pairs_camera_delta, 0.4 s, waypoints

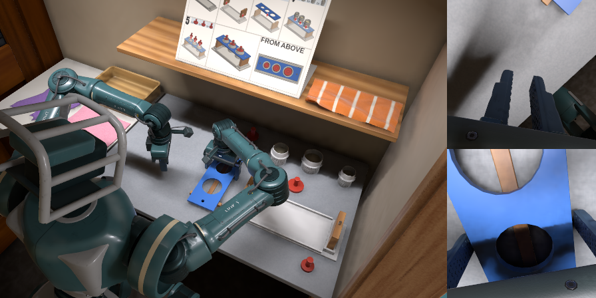R -6 80 1279, -3 69 73, -90 -34 27, 110. L -192 50 1141, -3 68 73, -2 73 -68, 20. Base. Camera 1012, 3 -68 -73

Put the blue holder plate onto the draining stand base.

R: position x=+0 y=+3 z=+3 rotation rx=+0.1 ry=+0.0 rz=+0.0 grip=-40 | L: position x=+0 y=+0 z=+0 | base forward=+0 left=+0 turn_left=+0.0
